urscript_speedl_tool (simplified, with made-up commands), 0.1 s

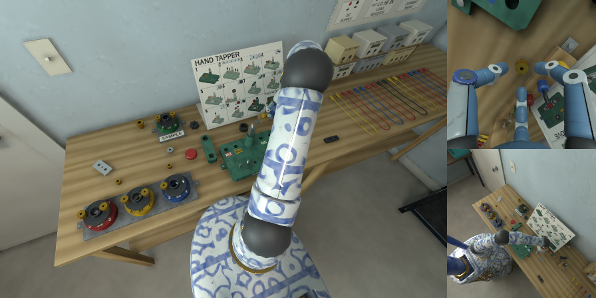R 252 617 611, 1 100 0, -40 0 92, 44, tips 0 -30 146, 26 15 146, -26 15 147. Base. Head -22 55. Camera 675, 0 82 57, 100 0 0

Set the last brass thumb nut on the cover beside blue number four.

speedl(in_tool([0.001, 0.000, 0.069, 0.00, 0.00, 0.00]), a=5)
rq_move(175)
set_thumb([0.000, 0.000, 0.000])
set_index([0.000, 0.000, 0.000])
set_middle([0.000, 0.000, 0.000])
set_base([0.000, 0.000, 0.00])
set_head([0.00, 0.00])
